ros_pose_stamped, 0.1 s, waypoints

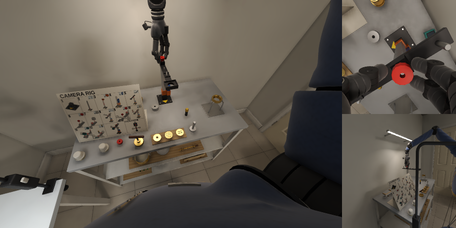R 800 -110 343, 0 -1 -100, 81 -58 0, 34, tips 0 -29 177, 15 28 178, -15 28 178. Base. Camera 130 -20 659, 61 -13 -78, -22 -98 0
pose: {position: {x: 0.7998, y: -0.1096, z: 0.3431}, orientation: {x: 0.889, y: 0.458, z: -0.003, w: 0.001}}
gripper: {position: 0.0340}
thumb: {thumb_x: 0.0000, thumb_y: -0.0288, thumb_z: 0.1767}
index: {index_x: 0.0152, index_y: 0.0277, index_z: 0.1785}
middle: {middle_x: -0.0152, middle_y: 0.0277, middle_z: 0.1778}
base: {forward: 0.0000, left: 0.0000, turn_left: 0.000}

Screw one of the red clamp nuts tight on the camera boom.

pose: {position: {x: 0.7997, y: -0.1093, z: 0.3428}, orientation: {x: 0.892, y: 0.452, z: -0.003, w: 0.001}}
gripper: {position: 0.0247}
thumb: {thumb_x: 0.0000, thumb_y: -0.0238, thumb_z: 0.1767}
index: {index_x: 0.0152, index_y: 0.0217, index_z: 0.1785}
middle: {middle_x: -0.0152, middle_y: 0.0237, middle_z: 0.1778}
